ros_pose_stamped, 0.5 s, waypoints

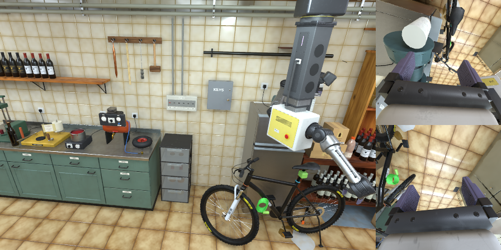R 302 -412 1069, 0 0 -100, 0 -100 0, 94. L 590 305 1668, -1 0 -100, -39 -92 0, 94. Base. Camera -1310 -1100 2157, 34 85 -39, 93 -36 2
right_pose: {position: {x: 0.3021, y: -0.4119, z: 1.0688}, orientation: {x: 1.000, y: 0.001, z: 0.000, w: 0.001}}
right_gripper: {position: 0.0940}
left_pose: {position: {x: 0.5901, y: 0.3055, z: 1.6684}, orientation: {x: 0.980, y: -0.201, z: -0.004, w: 0.002}}
left_gripper: {position: 0.0940}
base: {forward: 0.0000, left: 0.0000, turn_left: 0.000}

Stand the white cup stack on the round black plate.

right_pose: {position: {x: 0.3021, y: -0.4119, z: 1.0687}, orientation: {x: 1.000, y: 0.001, z: 0.000, w: 0.001}}
left_pose: {position: {x: 0.6225, y: 0.3528, z: 1.6599}, orientation: {x: 0.973, y: -0.232, z: 0.001, w: 0.001}}
